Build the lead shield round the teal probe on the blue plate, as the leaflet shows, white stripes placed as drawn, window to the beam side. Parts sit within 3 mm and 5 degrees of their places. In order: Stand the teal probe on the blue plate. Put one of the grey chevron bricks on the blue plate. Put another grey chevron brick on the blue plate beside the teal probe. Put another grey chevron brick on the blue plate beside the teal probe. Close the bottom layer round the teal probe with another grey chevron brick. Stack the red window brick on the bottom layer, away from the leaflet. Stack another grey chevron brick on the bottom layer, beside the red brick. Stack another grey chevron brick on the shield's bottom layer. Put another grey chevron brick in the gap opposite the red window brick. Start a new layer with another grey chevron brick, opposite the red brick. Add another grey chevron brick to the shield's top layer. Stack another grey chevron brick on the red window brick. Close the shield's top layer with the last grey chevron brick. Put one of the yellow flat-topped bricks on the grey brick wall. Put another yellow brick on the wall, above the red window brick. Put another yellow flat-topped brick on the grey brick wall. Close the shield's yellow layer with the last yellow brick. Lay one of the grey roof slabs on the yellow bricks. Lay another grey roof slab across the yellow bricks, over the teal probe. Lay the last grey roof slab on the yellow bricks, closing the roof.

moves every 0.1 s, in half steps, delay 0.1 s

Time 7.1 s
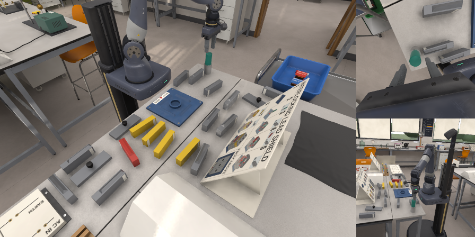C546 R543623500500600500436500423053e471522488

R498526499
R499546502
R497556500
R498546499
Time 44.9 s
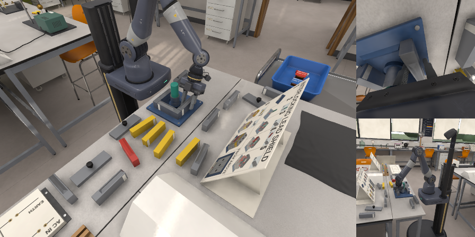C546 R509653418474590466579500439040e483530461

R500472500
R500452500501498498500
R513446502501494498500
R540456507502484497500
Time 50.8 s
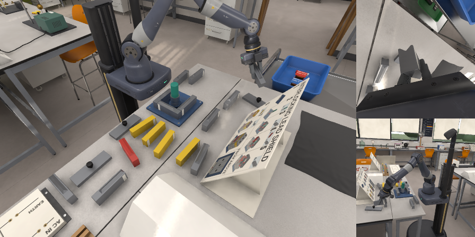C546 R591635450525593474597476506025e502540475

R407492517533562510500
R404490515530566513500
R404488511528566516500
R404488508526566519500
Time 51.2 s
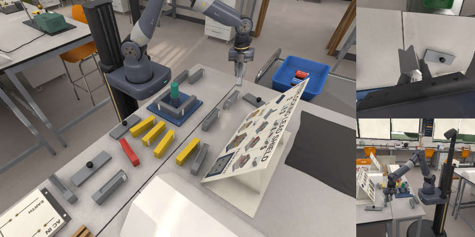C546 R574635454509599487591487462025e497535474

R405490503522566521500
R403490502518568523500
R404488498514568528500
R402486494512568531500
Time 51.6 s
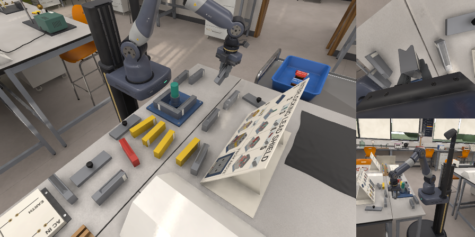C546 R551634455488599506556512418025e489531470

R404488491509566534500
R403488489505564536500
R405488483503562540500
R406488479500562540500
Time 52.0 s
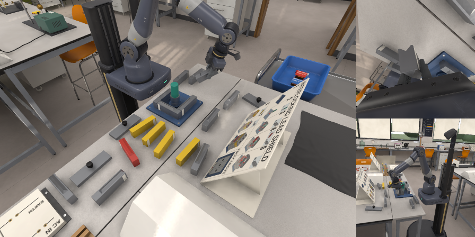C546 R531633452469592522506525403025e485530466

R406488472496560545500
R408488469495554546500
R414494465492550547500
R420502467491546546500
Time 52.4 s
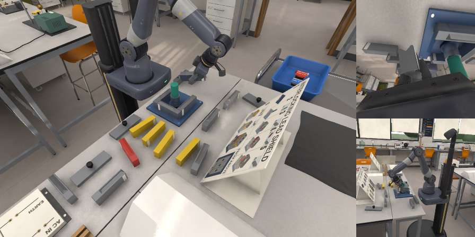C546 R511633446452580536458515410025e484531458

R436512475491536536500
R452520481492526527500
R472518491497514518500
R488512496
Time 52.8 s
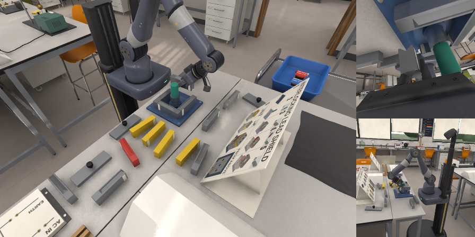C546 R501638442445572543439501420025e485534452

R496502499
hold
hold
hold
hold
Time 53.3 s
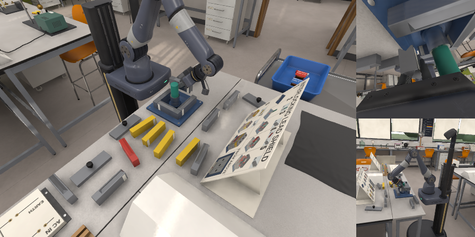C546 R501639442444571543439500421025e487536451

hold
hold
R499494502500500503500
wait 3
R500498500
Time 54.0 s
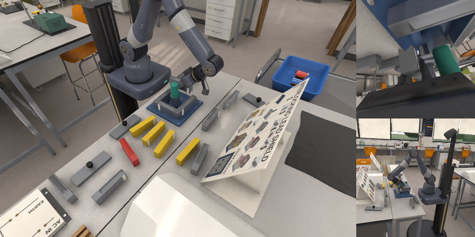C546 R501639442444571543439500421025e487536451

R499508502
R498520503
R496530505
R498538503
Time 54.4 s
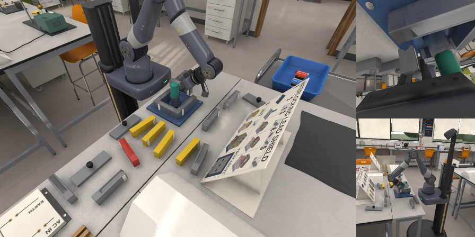C546 R500645442444571543439500421025e490538449

R498536499
R501530496
R499522494
R498512496
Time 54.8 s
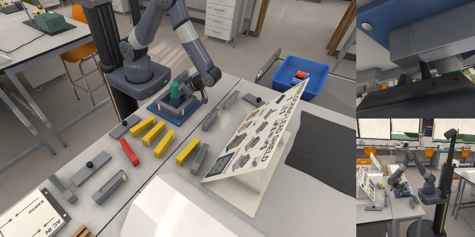C546 R501654442444571543439500421025e494543446

R498502499
R500498500
hold
hold
R500494500500500500500
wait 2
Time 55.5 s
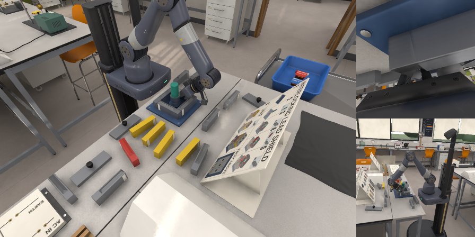C546 R501655442444571543439500421025e494543446

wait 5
R497498500500500500515
hold
hold
hold
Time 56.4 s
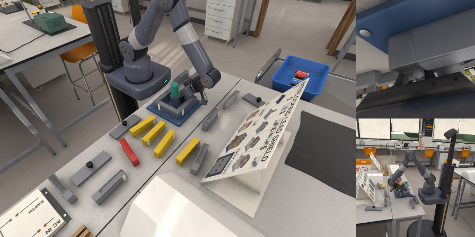C546 R500654442444571543439500421040e494543446

R499498502
R499488502
R497470500
R498438499
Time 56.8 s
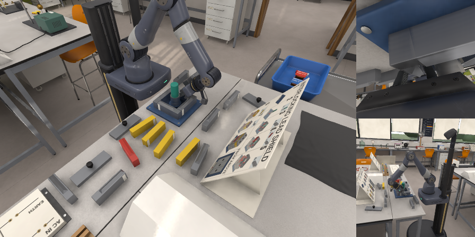C546 R501653442444571543439500421040e494543446

R497412498
R495394494
R489384484498502499500
R480392470494504495500
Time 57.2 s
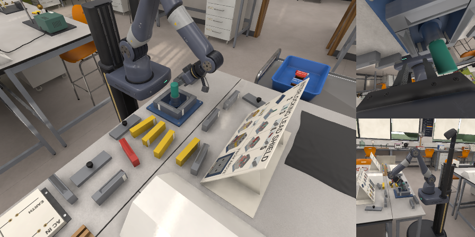C546 R500629440445572542439499421040e481531454

R469414454490504493500
R459448431487504490500
R451488415484506488500
R445514403482506484500
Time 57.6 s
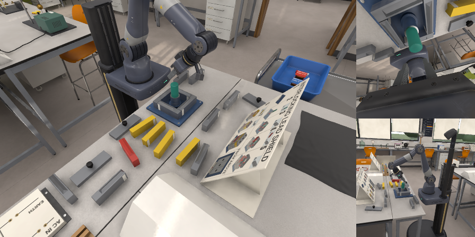C546 R491617426453580537435497424040e469526456

R439526399479506482500
R438532396479508482500
R438536396479508482500
R442540398479508482500
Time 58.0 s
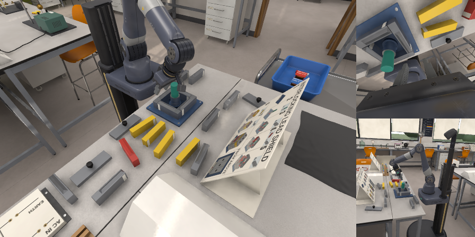C546 R478624404467590527430495429040e462526450

R443542397479508482500
R441542395480508480500
R440538394480508480500
R443536397480508480500
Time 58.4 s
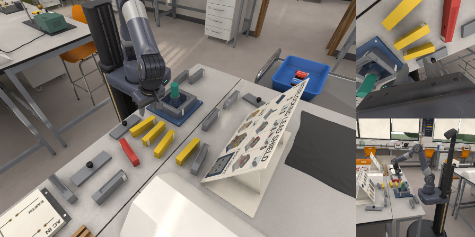C546 R465632381482597515425496434040e456529441

R443536397480508480500
R447532407483508482500
R455528421486508485500
R466526439490506487500
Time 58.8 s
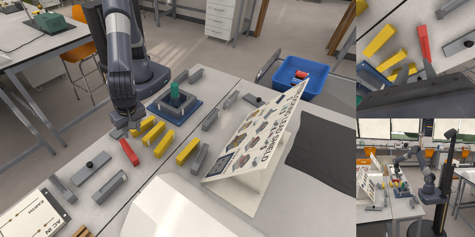C546 R453639361496600504420499440040e448535430

R477522460492504491500
R488514479
R496506492
hold
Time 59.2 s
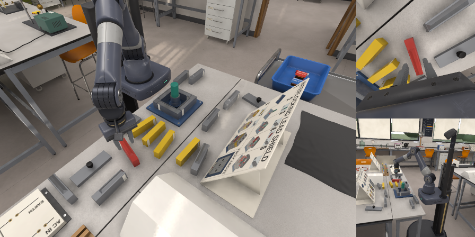C546 R450642355500600500419500441040e446538426

hold
R500500503
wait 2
R502500504
hold
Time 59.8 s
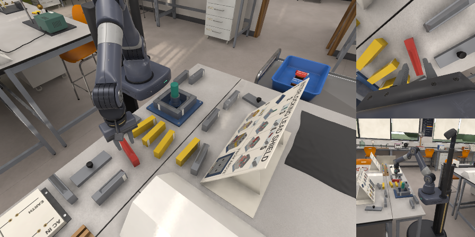C546 R450643355500600500419500441040e446538426

hold
R500500500
R500506500
R502516501
R502534504
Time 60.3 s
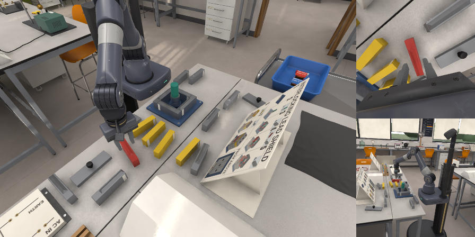C546 R450644355500600500419500441040e446539425

R502546504
R503546502
R502540501
R499528502
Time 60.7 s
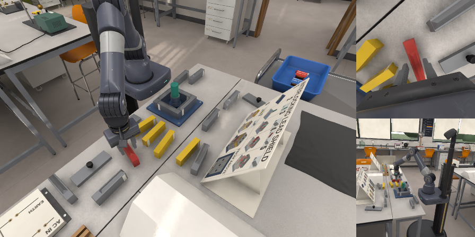C546 R451654355500600500419500441040e447543421

R499518502
hold
hold
hold
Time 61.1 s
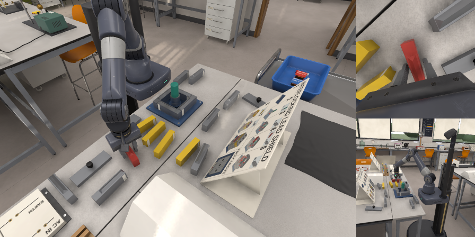C546 R451657355500600500419500441040e447544420

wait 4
R500498500498500499460
hold
hold
hold
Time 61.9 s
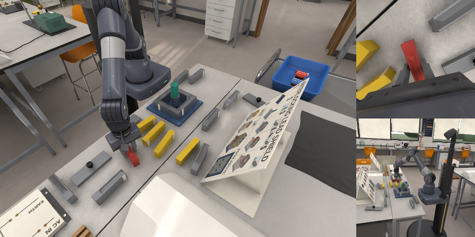C546 R451657355500600500419500441026e447543420

hold
hold
R500494503
R500482503
R500460507500498500500
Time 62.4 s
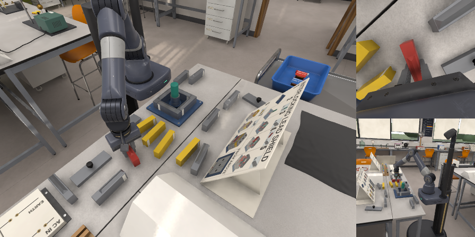C546 R451657356500600500419500441025e447543420

R498432513500494500500
R494416538500482500500
R489430567500466500500
R490452590500454500500
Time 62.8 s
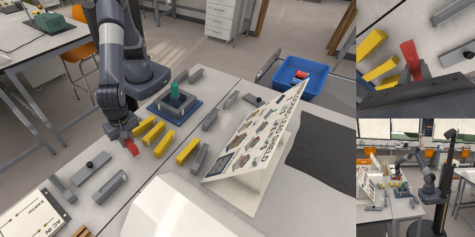C546 R450645361500600500426500433025e446537427

R490472600500448500500
R496480602500446500500
R504482601500444500500
R514482601500442500500
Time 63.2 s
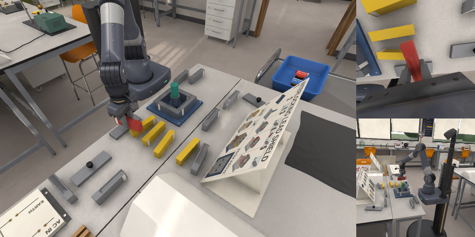C546 R449640385500600500463500407025e445525448

R522480597500442500500
R529480594503442500500
R534482591503444500500
R539482587500444500500
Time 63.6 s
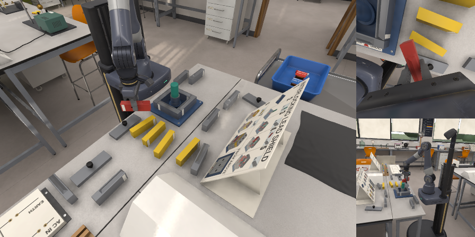C546 R455638404500600500502500400025e446520462

R547482588500442500500
R553484583500442500500
R561488576501444498500
R567490568501448498500
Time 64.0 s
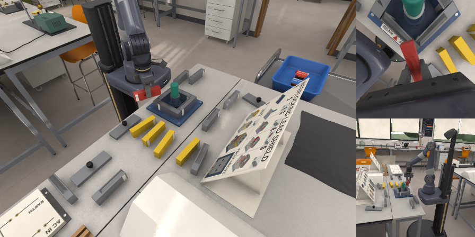C546 R468636425500600499550500413025e445518480

R569492557502452501500
R564494548502458501500
R551498539501466498500
R537500528501476498500
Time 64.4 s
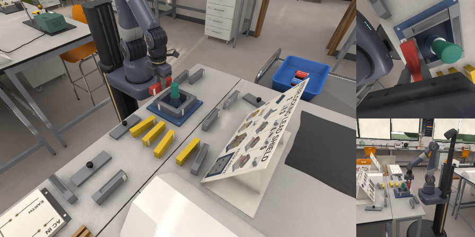C546 R482636436500600500576500435025e444518482

R520500513501488498500
R510498503
R503496500500500500500
hold
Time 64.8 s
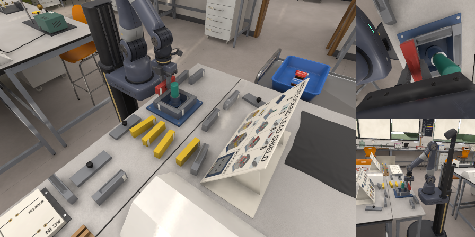C546 R485638438500600500579500439025e445518481

hold
R500490500
hold
R500494500
R500498500
R500506500
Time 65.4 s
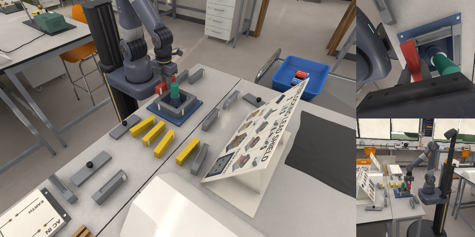C546 R485638438500600500579500439025e446518480

R502512501
R502514501
R500512500
R497508500
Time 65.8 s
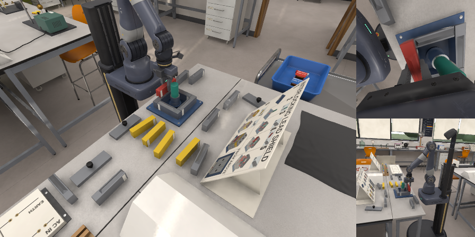C546 R485642438500600500579500439025e450518476

R500500500
R500494500
hold
hold
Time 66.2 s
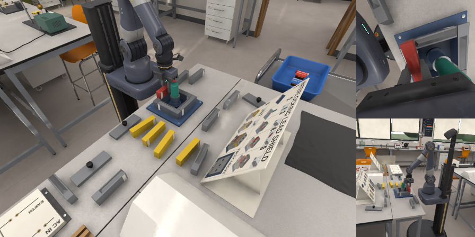C546 R485644438500600500579500439025e450518476

R497502500500500500515
hold
hold
R500500500
R500492500
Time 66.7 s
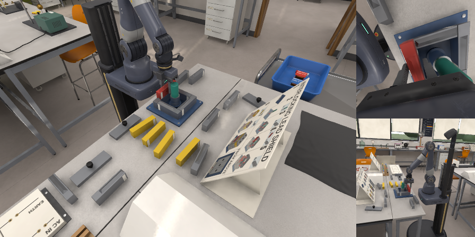C546 R485644438500600500579500439040e451518475

R500480500
R497464500
R497448498
R485448484
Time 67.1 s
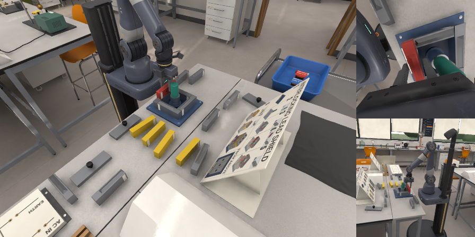C546 R485638438500600500579500439040e445518481

R465464461
R445482436
R430496420
R425504411
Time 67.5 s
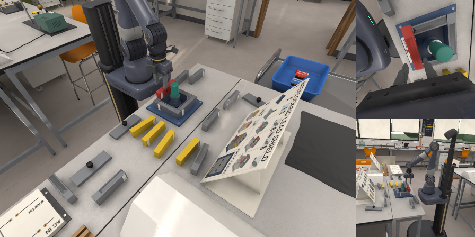C546 R476632428500600500579500439040e444518482

R425508406500500500500
R430510400
R437512397
R442512394
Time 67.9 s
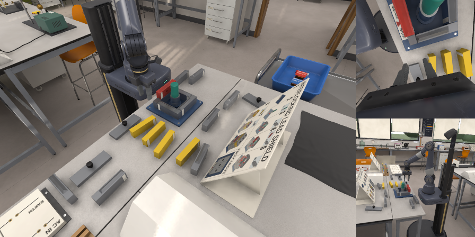C546 R460633407501600501579499439040e446519466

R446512389
R452512388
R456512386
R461510385
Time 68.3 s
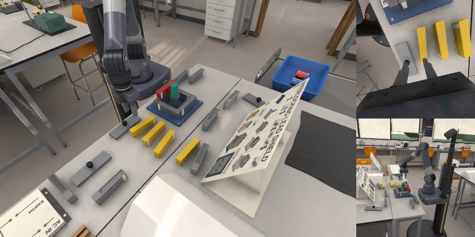C546 R448635383501600501579500439040e444525447

R468510383
R475512384499502502500
R480512380
R488510383
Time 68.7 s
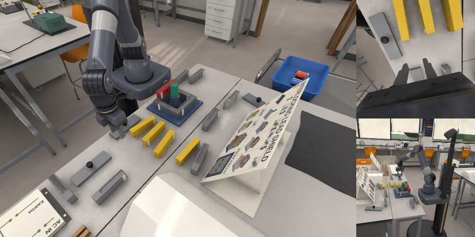C546 R441638358500600501579500438040e442537427

R494510378
R502512388
R505512401
R505512421
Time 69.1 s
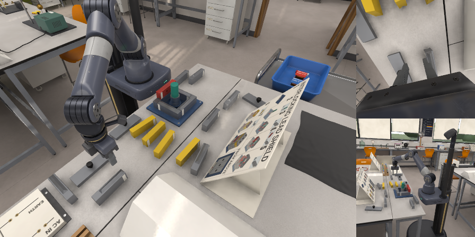C546 R440640335500600501579500438040e441550413

R505512441
R502510464
R501506486
R500502497
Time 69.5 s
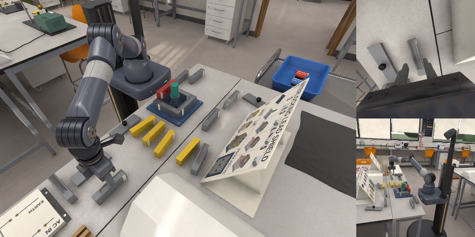C546 R441643321500600501579500438040e442566403

hold
hold
R502506501
R503516502
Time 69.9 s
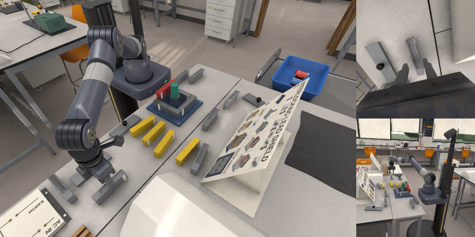C546 R441643320500600500579500438040e442566403

R503532502500498500500
R503544502
R502546501
R500540503
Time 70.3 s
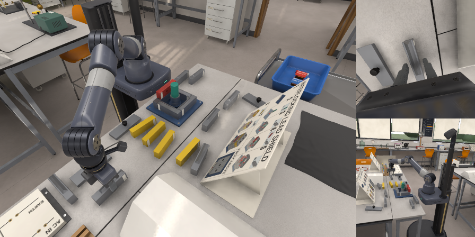C546 R441652320500600500579500439040e442569401

R500528503
R500516503
hold
R499500502
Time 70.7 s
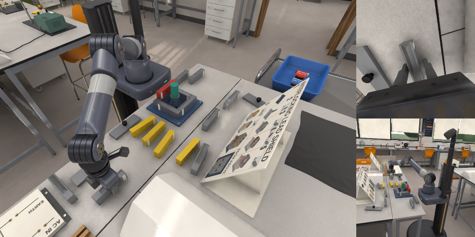C546 R441657320500600500579500439040e442571400

hold
hold
R500498503500500500460
hold
hold
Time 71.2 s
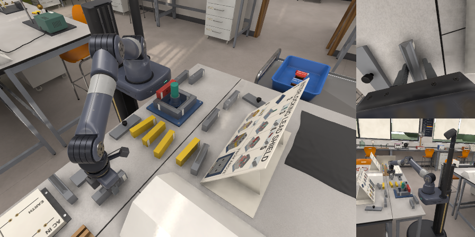C546 R441657320500600500579500439031e442571400

hold
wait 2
R502496501
R502486501
R503472502
